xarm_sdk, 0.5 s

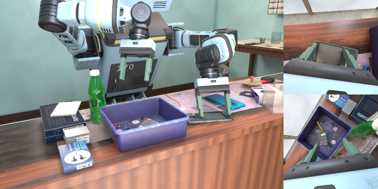R 574 -186 167, 31 -30 -90, -69 -72 0, 76. L 679 68 25, 43 -15 -89, -34 -94 -1, 87. Camera 1304 -478 366, -87 38 -31, 41 91 -4
right.set_servo_cartesian([574.3, -186.4, 167.3, 180.0, -25.2, -43.9])
right.set_gripper_position(590)
left.set_servo_cartesian([678.6, 67.8, 25.5, -179.5, -27.3, -19.9])
left.set_gripper_position(669)

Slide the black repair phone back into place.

right.set_servo_cartesian([574.6, -186.3, 167.0, 180.0, -25.2, -43.9])
left.set_servo_cartesian([678.6, 67.6, 15.0, -179.5, -27.3, -19.9])
left.set_gripper_position(666)
